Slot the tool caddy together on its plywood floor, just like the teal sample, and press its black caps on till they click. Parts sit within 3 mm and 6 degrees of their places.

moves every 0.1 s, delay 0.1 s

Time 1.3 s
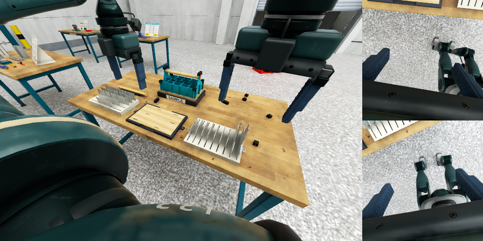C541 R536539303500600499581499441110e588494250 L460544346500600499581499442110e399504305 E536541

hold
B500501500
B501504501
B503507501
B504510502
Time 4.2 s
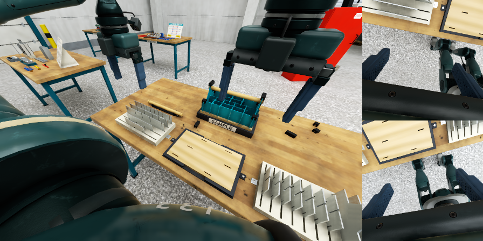C541 R536538303500600499581499441110e588494250 L460544346500600499581499442110e399504305 E536541

B510531506
B509529505
B508527505
B508525505
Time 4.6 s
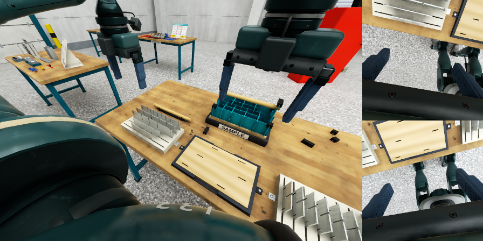C541 R536538303500600499581499441110e588494249 L460544346500600499581499442110e399504305 E536541

B507522504
B506519503
B506517503
B505514503
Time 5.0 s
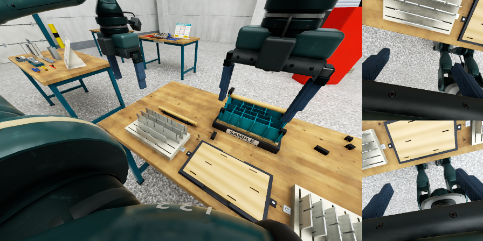C541 R536538303500600499581499441110e588494249 L460544346500600499581499442110e399504305 E536541

B503511502
B502508501
B502505501
hold
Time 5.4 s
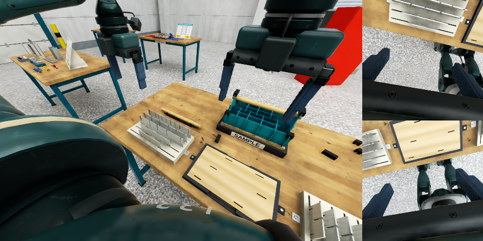C541 R536538303500600499581499441110e588494249 L460544346500600499581499442110e399504305 E536541

hold
hold
hold
hold
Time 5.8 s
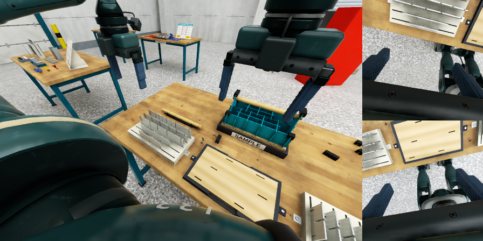C541 R536538303500600500581499441110e588494250 L460544346500600499581499442110e399504305 E536541

hold
hold
E498500
E481503
E451509
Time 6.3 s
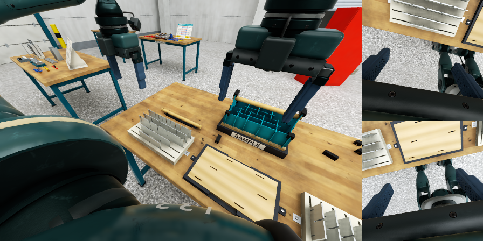C541 R536538303500600500581499441110e588494250 L459544346500600499582499442110e398504304 E535541

E418515
E396520
E392520
E407517
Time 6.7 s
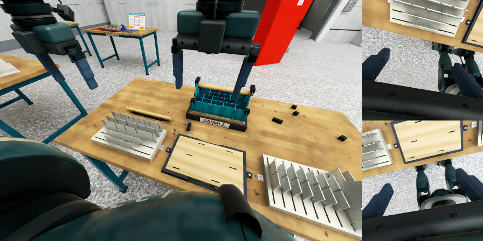C545 R509537311501600500596499472110e576493279 L423543326501600500596499473110e379503267 E516545

E439511
hold
hold
hold
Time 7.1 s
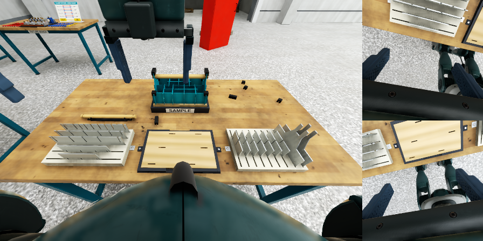C548 R487536312501600500600499498110e560492298 L400542303501600500600499499110e374502234 E500548

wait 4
L499501500
L496503500500501499500
L493506500501503499500e497507497
L489509500501505499500e496509496
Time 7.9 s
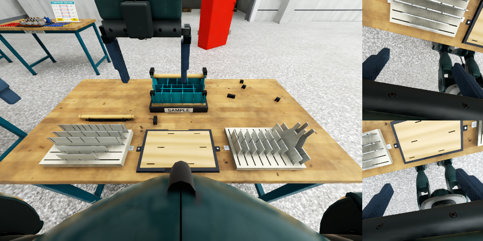C548 R487536311501600500600499499110e560492298 L399543303501600500600499499110e373503233 E500548

L487512499501508498500e494514494
L485517500501510497500e492519494
L484521501502511497500e492521495
L485525503502514497500e491525497
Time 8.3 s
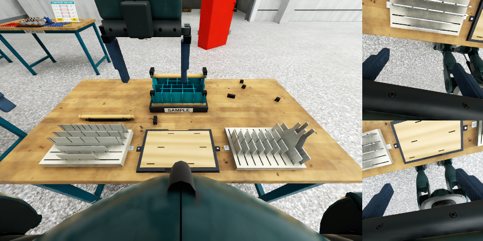C548 R487536311501600500600499499110e560492298 L395547302504600501599496490110e371509231 E500548

L488528504502517497500e491529501
L491531506502519498500e492530504
L495533508502521498500e493530507
L499534511501524499500e494528512
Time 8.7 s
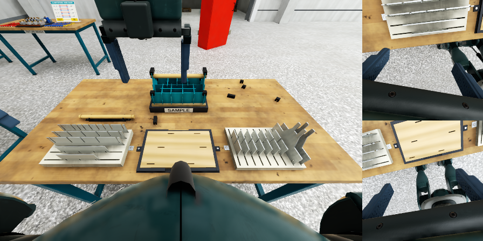C548 R487536311501600500600499499110e560492298 L389560304510599503593492464110e367521231 E500548

L504533514502526500500e495527516
L508532515502527500500e496526519
L511528516502528501500e499522521
L512525517502528502500e500518522
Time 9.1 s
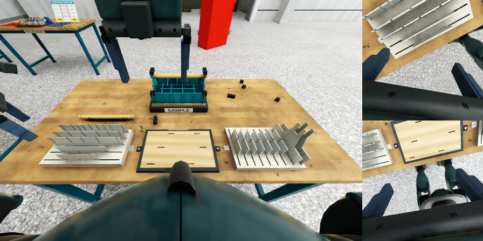C548 R487536311501600500600499499110e560492298 L390575310512599501572492431110e365533237 E500548

L513522517502528503500e501516523
Re500498500 L514519516502526504500e502510522
L513515515502524505500e502506521
L511511515502522505500e503504520
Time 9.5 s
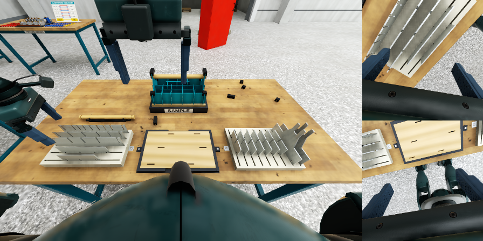C548 R487537311501600500600499499110e560492298 L396586317509600499538496408110e366540247 E500548

L510510512501518504500e503503517
L507507509501514503500e502501513
L505504506501510503500e502500509
L503501504500506502500e501500506
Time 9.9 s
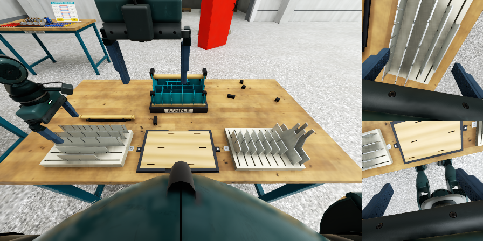C548 R487537312501600500600499499110e560492298 L400589322502600500510499400110e367541255 E500548

hold
hold
hold
R508507501500500500460 L500508500500501500460
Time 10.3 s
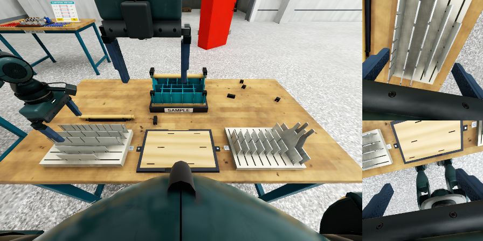C548 R487536311501600500600499499110e560492298 L401589323500600500504500400110e367541256 E500548

R517516503500500500460 L500516500500502500460
R526525505500500500460 L501524500500503500460
R533531506500500500460 L501528500500503500460
R537534506500500500460 L500524499500502500460
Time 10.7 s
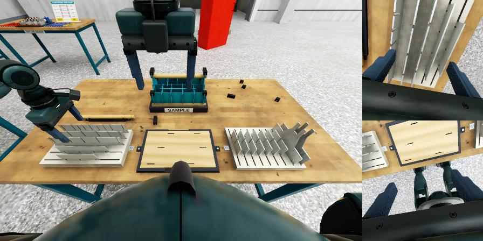C548 R493543312501600500600499499090e567495300 L401596323500600500502500400086e367542256 E500548

R538535506500500500460 L500516500500501500460
R538535506500500500460e538518497 L500508500500501500460
R538536507500500500460e536518495 L500503500500500500461
R538536506500500500466e534520494 L500500499500500500500
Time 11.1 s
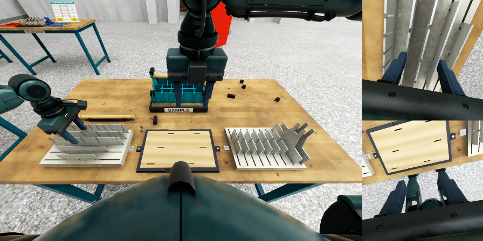C548 R510558315500600500600500499054e584503300 L401603323500600499499499400050e367543256 E500548

R538536506e533522492
R538535507e531522490 L500500500
R538535507e530522488
R538535506e529521486
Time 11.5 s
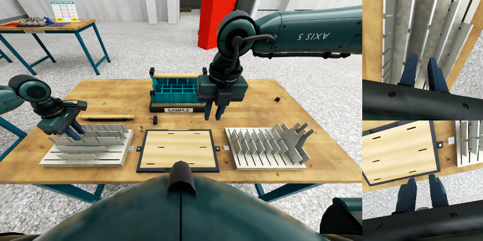C548 R527574317500600500600500499020e599513296 L401603323500600499499499400020e367543256 E500548

R538536506
R538536507
R537535506
R536534506
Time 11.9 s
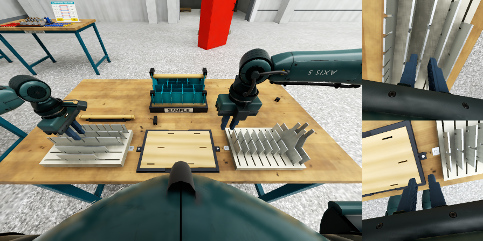C548 R543590320500600500600500499020e611523289 L401604323500600499499499400020e367543256 E500548

R534533506
R525527504
R514520502
R505510502
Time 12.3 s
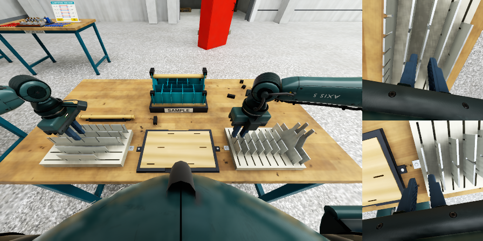C548 R557604322500600499600500499020e619530282 L401604323500600499499499400020e367543256 E500548

R501503501
hold
hold
L501509500
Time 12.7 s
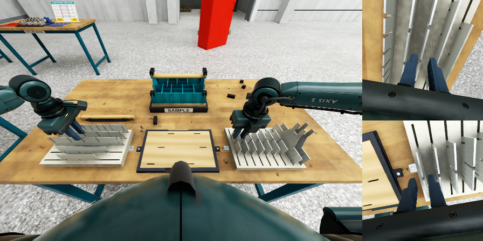C548 R559607322500600500600500499020e619532282 L401604323500600499499499400020e367543256 E500548

L501519500
L501522499
L500519500501500500500
L500512499
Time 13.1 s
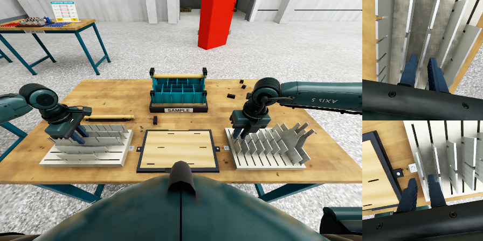C548 R559607322500600500600500499020e619532282 L401610323500600499499499400020e368545256 E500548

hold
L500500500
L500499500500500500480
hold
